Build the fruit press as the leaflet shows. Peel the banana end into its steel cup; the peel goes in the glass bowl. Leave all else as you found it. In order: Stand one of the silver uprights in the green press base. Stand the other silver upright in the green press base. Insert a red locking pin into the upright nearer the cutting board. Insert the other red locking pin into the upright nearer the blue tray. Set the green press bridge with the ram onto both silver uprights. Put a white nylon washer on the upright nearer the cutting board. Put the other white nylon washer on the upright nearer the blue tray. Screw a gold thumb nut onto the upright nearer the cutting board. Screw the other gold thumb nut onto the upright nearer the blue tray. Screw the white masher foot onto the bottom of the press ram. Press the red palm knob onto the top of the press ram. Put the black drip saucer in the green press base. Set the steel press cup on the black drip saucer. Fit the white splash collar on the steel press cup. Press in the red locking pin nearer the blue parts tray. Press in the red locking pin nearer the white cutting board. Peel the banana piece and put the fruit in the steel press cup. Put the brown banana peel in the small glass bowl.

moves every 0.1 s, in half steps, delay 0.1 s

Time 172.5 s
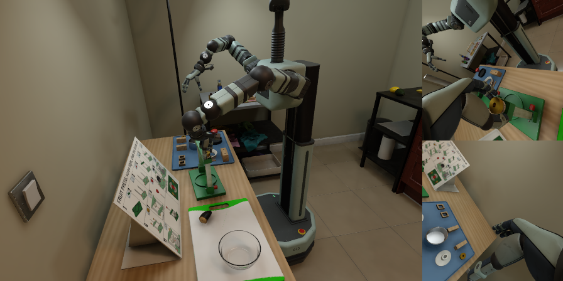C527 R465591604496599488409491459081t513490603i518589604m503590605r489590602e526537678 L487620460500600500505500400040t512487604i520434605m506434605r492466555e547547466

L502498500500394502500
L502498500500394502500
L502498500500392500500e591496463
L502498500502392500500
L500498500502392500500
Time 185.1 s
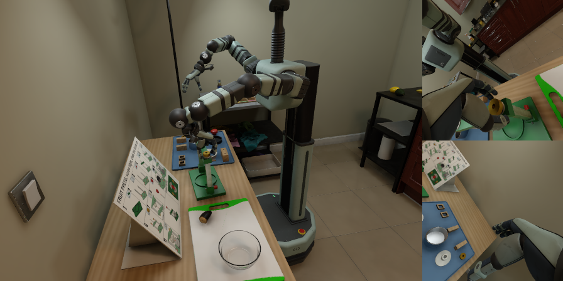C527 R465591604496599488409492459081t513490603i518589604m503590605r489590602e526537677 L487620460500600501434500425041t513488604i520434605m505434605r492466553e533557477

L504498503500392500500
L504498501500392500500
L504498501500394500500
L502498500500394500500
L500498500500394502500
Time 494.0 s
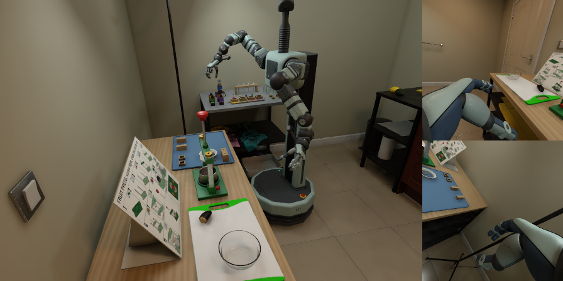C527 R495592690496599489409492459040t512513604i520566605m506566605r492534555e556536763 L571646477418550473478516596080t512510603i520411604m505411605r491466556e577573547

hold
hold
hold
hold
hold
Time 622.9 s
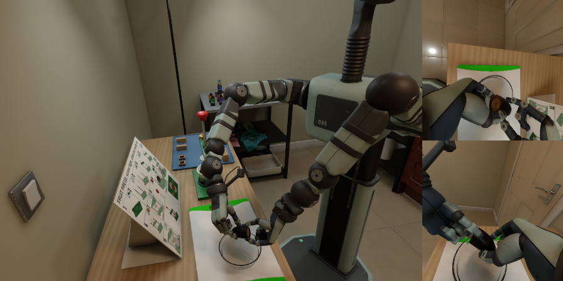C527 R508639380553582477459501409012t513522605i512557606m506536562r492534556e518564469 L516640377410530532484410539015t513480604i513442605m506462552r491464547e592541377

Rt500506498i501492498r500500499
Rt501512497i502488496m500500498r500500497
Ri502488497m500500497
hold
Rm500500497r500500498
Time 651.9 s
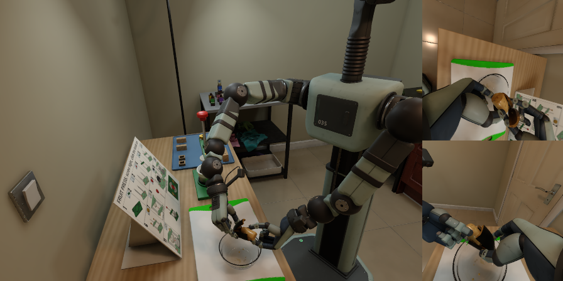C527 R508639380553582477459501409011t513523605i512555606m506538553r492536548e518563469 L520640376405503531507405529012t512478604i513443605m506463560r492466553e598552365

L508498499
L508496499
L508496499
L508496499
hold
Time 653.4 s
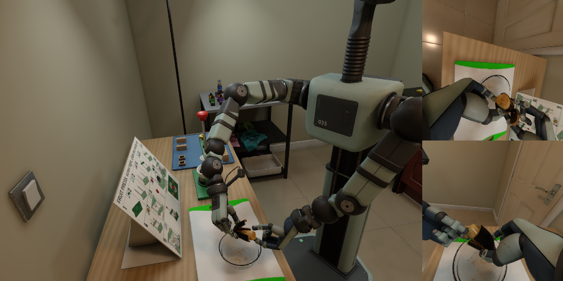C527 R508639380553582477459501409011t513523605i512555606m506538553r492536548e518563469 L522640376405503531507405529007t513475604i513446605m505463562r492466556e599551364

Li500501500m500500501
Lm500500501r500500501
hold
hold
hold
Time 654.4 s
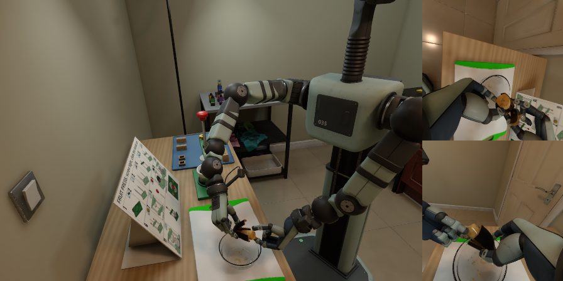C527 R508639380553582477459501409011t513523605i512555606m506538553r492536548e518563469 L522640376405503531507405529007t513475605i513447605m505464563r492466556e599551364

R502504502496500489500 Lt500504500i500496500
R502506502494500485500 Lt500507500i500493500
R502506502494500483500 Lt500509499i500491500
R502506502496500483500
R502506502496500485500 Lt500504500
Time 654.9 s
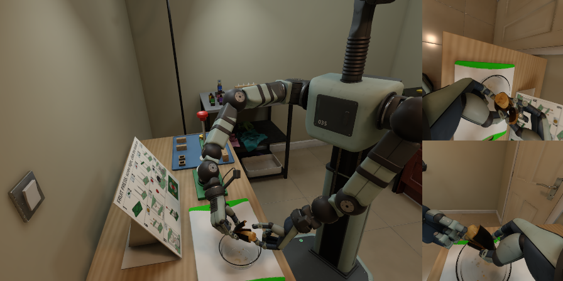C527 R508640380563573475460503409011t513523605i512555606m506538553r492536548e517571471 L522640376405503531507405529019t512483604i513438605m505464563r492466556e599551364

R502502502497500491500
hold
hold
hold
hold
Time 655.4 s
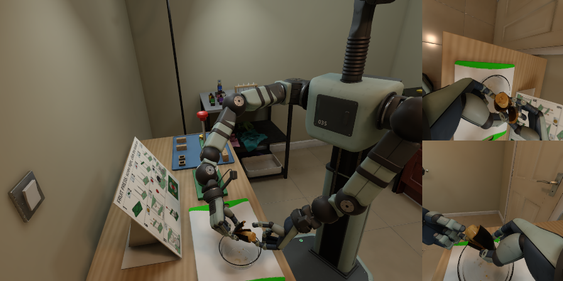C527 R508641380566570474460504409011t513523605i512555606m506538553r492536548e516573471 L522640376405503531507405529021t512484605i513437605m505464563r492466556e599551364

hold
hold
hold
hold
L508498499
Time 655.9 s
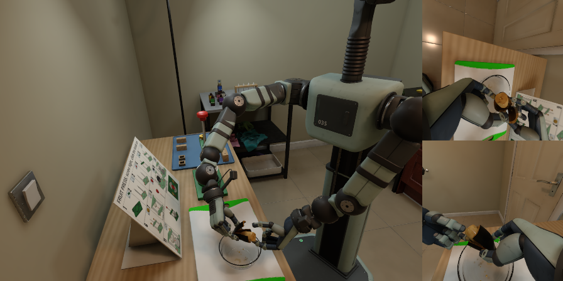C527 R508641380566571474460504409011t513523605i512555606m506538553r492536548e516573471 L522640376405503531507405529021t512484605i513437605m505464563r492466556e599551364

L514498498
L517498496
L517498494
L514498490499506494500
L510494489498512488500
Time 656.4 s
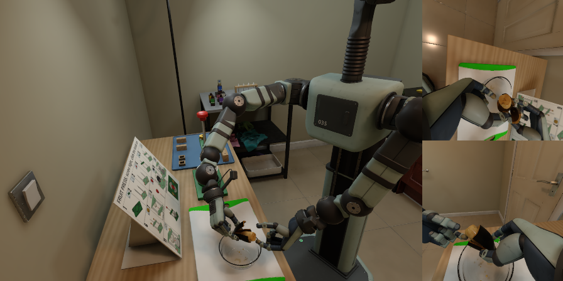C527 R508641380566571474460504409011t513523605i512555606m506538553r492536548e516573471 L525640374405504532506405529021t512484605i513437605m505464563r492466556e601550363

L504490484497520479500
L501488482496526471500
L497486479495528469500
L497486481496526471500
L500490488497516481500
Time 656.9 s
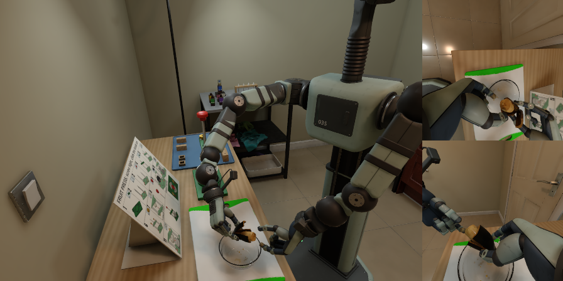C527 R508641380566571474460504409011t513523605i512555606m506538553r492536548e516573471 L525638370418526551491406532021t512484605i513437605m505464563r492466556e601543367

hold
L504500503500502500500
hold
hold
hold
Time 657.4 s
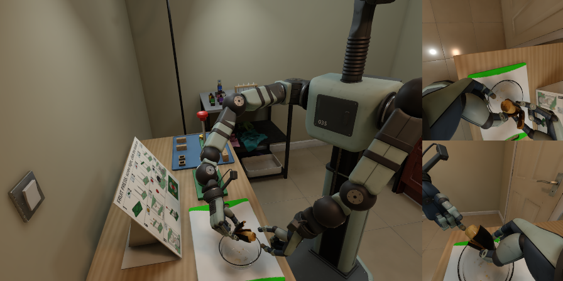C527 R508641380566571474460504409011t513523605i512555606m506538553r492536548e516573471 L526638369420528553489406533021t512484605i513437605m505464563r492466556e601542367

hold
Lt500502500i500497501m500500502
Lt500509501i502488501m499497516
Lt500519500i504480500m499484533
Lt500523499i506479499m500458538
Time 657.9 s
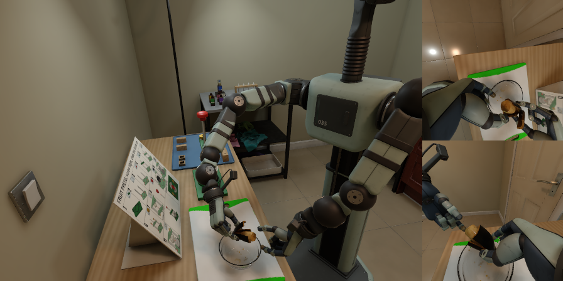C527 R508641380566571474460504409011t513523605i512555606m506538553r492536548e516573471 L526638370420528553489406533036t512493606i515426606m504461580r492466556e601542367

Lt500518498i505485498m501456526
Lm501462509
hold
hold
Lm500497500
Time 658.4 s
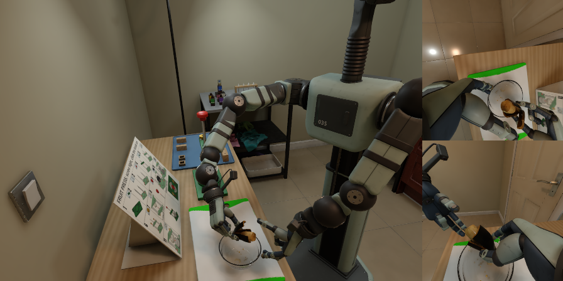C527 R508641380566571474460504409011t513523605i512555606m506538553r492536548e516573471 L526638370420528553489406533080t512510603i519411604m505411605r492466556e601542367

Lt500495501i500501500m500502500
L500498502t500491501i500505501m500506500
Lt500488501i500508501m500509500
Lt500488500i501509500m500511500
L499500504t500489500i501510500m500511500
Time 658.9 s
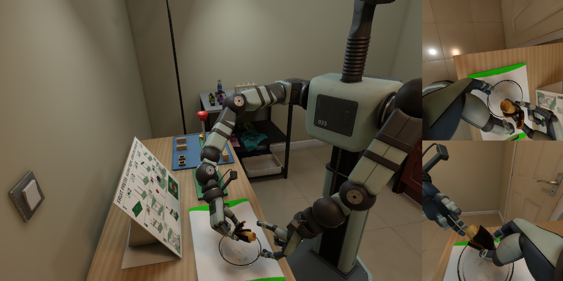C527 R508641380566571474460504409011t513523605i512555606m506538553r492536548e516573471 L525638370420528553489406533066t512498605i520419605m505420605r492466556e601542367

Lt500489500i500510500m500511500
Li500511500m500511500
L500498502t500494500i500511500m500505500
Li500505500m500505500
L499498504t501500500i499500500m500501500
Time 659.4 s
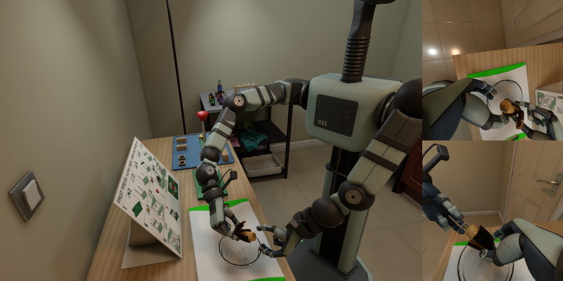C527 R508641380566571474460504409011t513523605i512555606m506538553r492536548e516573471 L525638370420528553489406533040t512487604i520434605m505433605r492466556e601542367

L499498504t500499500i500499500m500502500r500500499
Li500502500m500502500r500500499
L500500502i500502500m500501500
L499500504i500501500m500501500r500500501
Lt500498500i500501500m500501500r500500501
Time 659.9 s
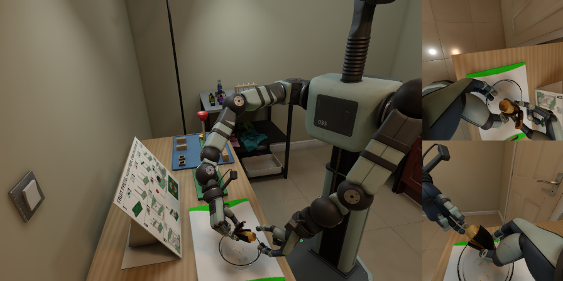C527 R508641380566571474460504409011t513523605i512555606m506538553r492536548e516573471 L524638370420528553489406533038t512486604i520435605m505435605r492466555e600543367

L499498504r500500499
L500498502500498500500t500499500r499500500
L500500502t500501500r499500500
Lt500501500r500500501
hold
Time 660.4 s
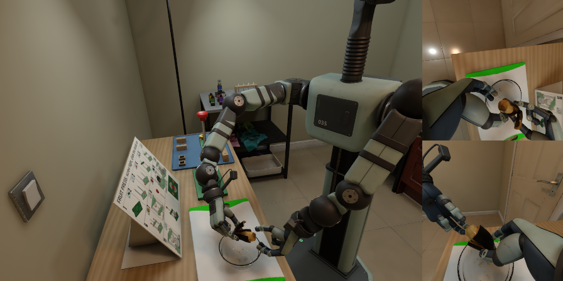C527 R508641380566571474460504409011t513523605i512555606m506538553r492536548e516573471 L524638370420528553488406532037t512485604i520436605m505436605r491466556e600543368

L502498502
hold
hold
hold
hold
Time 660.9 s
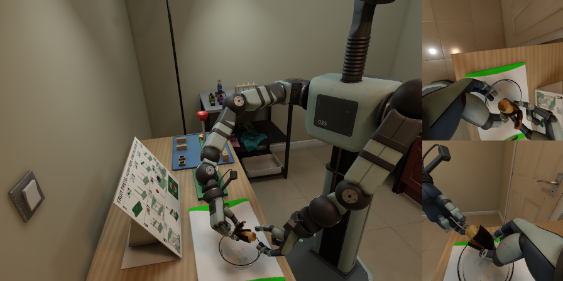C527 R508641380566571474460504409011t513523605i512555606m506538553r492536548e516573471 L524638370420528553488406532037t512486604i520436605m505436605r492466556e600543368

hold
hold
hold
hold
hold
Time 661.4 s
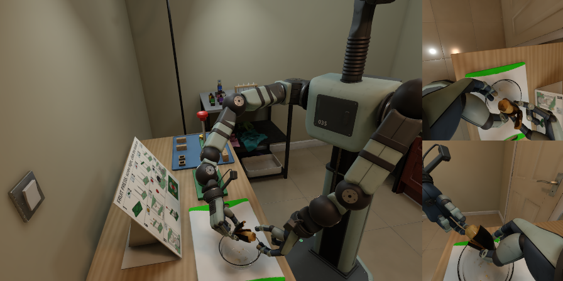C527 R508641380566571474460504409011t513523605i512555606m506538553r492536548e516573471 L524638370420528553489406532037t512486604i520436605m505436605r492466556e600543368

L498498502512496488500
L495498503526492478500
L495498503533490471500
L495500503531492470500
L493500503524494477500
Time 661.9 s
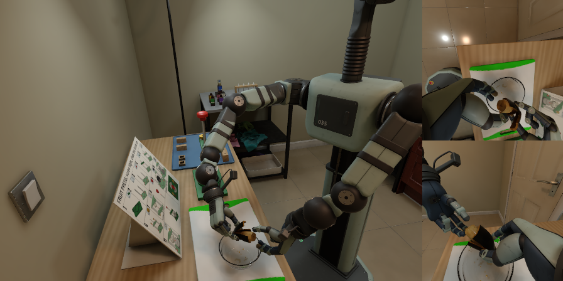C527 R508641380566571474460504409011t513523605i512555606m506538553r492536548e516573471 L522638371423532555468406509037t512486604i520436605m505436605r492466556e600546366

L495500505514496488500
L495500507507498495500
L493500509
L492502511
L493502509
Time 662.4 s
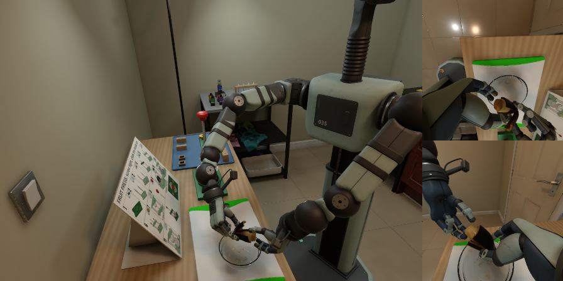C527 R508641380566571474460504409011t513523605i512555606m506538553r492536548e516573471 L520639372423532555464407504037t512486604i520436605m505436605r492466556e598549366

L493502507
L495502507
hold
hold
L502498502
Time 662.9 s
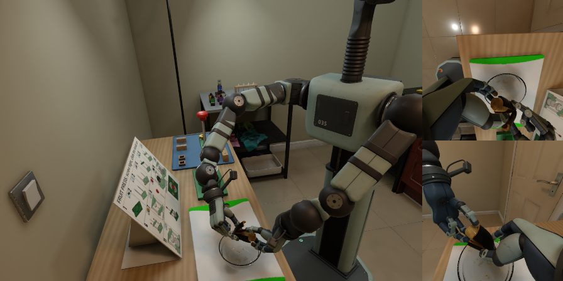C527 R508641380566571474460504409011t513523605i512555606m506538553r492536548e516573471 L519640373423532555464407504037t512486604i520436605m505436605r492466556e597550366

hold
hold
Lt500497500i500503500m500503500
Lt500493500i500507500m500507500
Lt500490500i500510500m500510500
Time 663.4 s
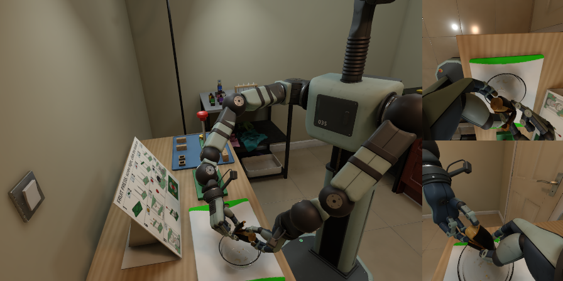C527 R508641380566571474460504409011t513523605i512555606m506538553r492536548e516573471 L519640373423532555464407504032t513483605i520439605m505439605r492466556e597550366

Lt500498500i500501500m500501500
L502498502t500498500i500501500m500501500r500500499
Lt500497499i500501499m500501499r500500498
Li500503500
Lr500500498
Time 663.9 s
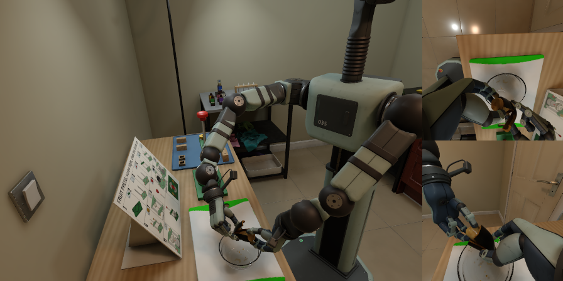C527 R508641380566571474460504409011t513523605i512555606m506538553r492536548e516573471 L519640373423532555464407504022t513478604i520443605m505443605r492466554e597550366

hold
hold
hold
hold
hold
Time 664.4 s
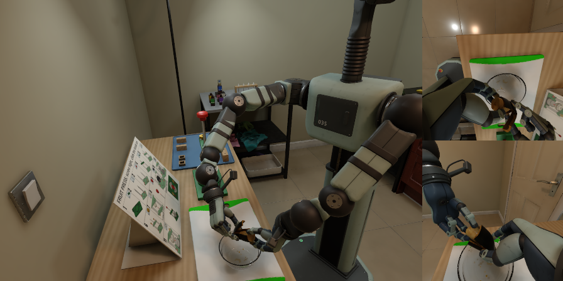C527 R508641380566570474460504409011t513523605i512555606m506538553r492536548e516573471 L519640373423532555464407504022t513478604i520443606m505443605r492466553e597550366

hold
hold
hold
hold
hold
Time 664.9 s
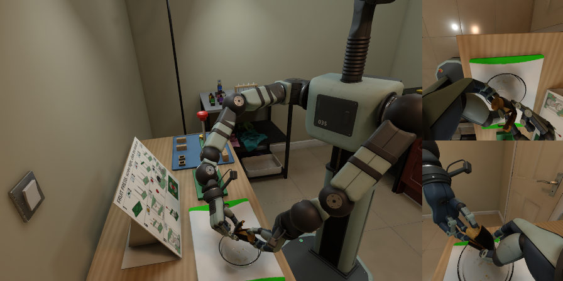C527 R508641380566570474460504409011t513523605i512555606m506538553r492536548e516573471 L519640373423532555464407504022t513478604i520443606m505443605r492466553e597550366

hold
hold
hold
R501498504
R499500504
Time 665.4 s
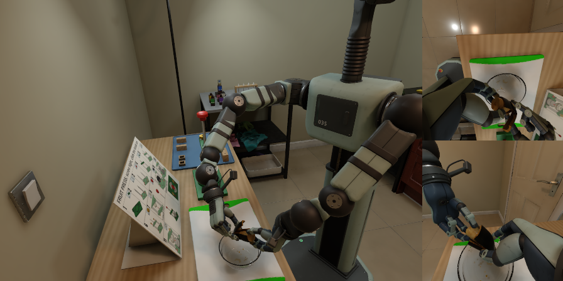C527 R508641380566570474460504409011t513523605i512555606m506538553r492536548e516573471 L519640373423532555464407504022t513478604i520443606m505443605r492466553e597550366

R497500506
R497500506
R495500507
R495502505
R495500505
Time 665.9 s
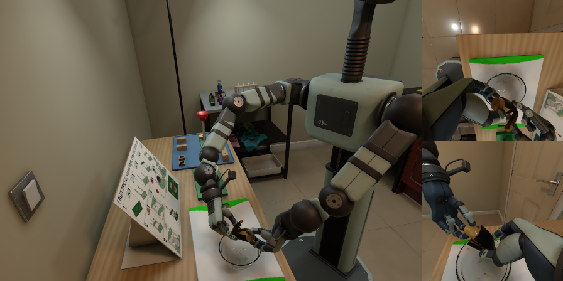C527 R506642381566570474460504409011t513523605i512555606m506538553r492536548e516574471 L519640373423532555464407504022t513478604i520443606m505443605r492466553e597550366

R497500506
hold
hold
R502498502
hold
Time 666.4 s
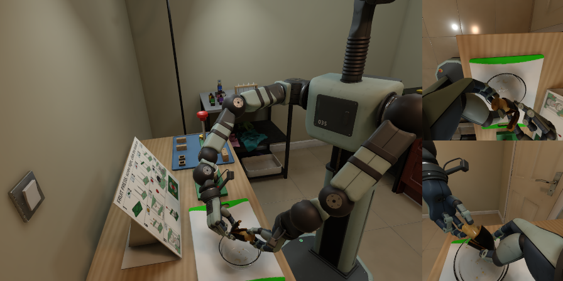C527 R505642381566571474460504409011t513523605i512555606m506538553r492536548e516575472 L519640373423532555464407504022t513478604i520443606m505443605r492466553e597550366

hold
hold
hold
hold
hold
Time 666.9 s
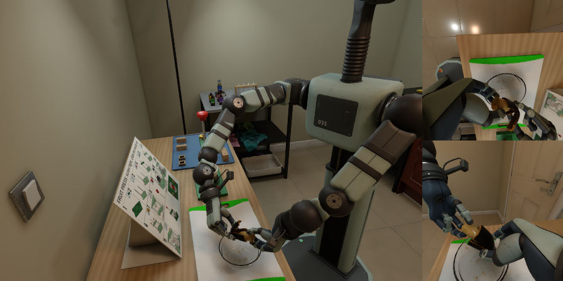C527 R505642381566570474460504409011t513523605i512555606m506538553r492536548e516575472 L519640373423532555464407504022t513478604i520443606m505443605r492466553e597550366

hold
R502498502
R499500504 L504498501
R497500506
R495500507 L504496501
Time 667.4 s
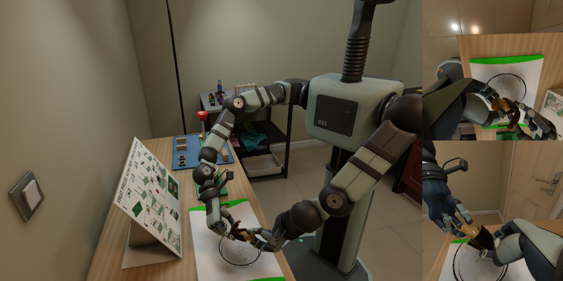C527 R505642382566571474460504409011t513523605i512555606m506538553r492536548e516576472 L519640373423532555464407504022t513478604i520443606m505443605r492466553e597550366

R493500507 L506496501
R493502507
R493502507 L506498499
R493502507
R493502507 L506496499
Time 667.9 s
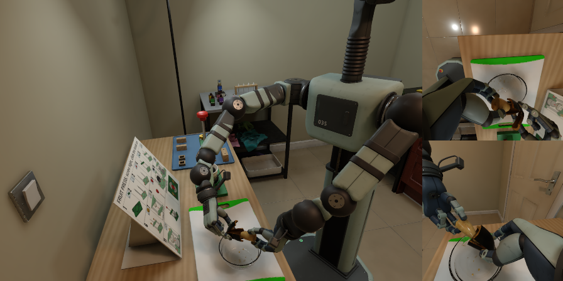C527 R502643383566570474460504409011t513523605i512555606m506538553r492536548e516577472 L520639373423532555464407504022t513478604i520443606m505443605r492466553e598549366

R495502507
hold
hold
hold
hold
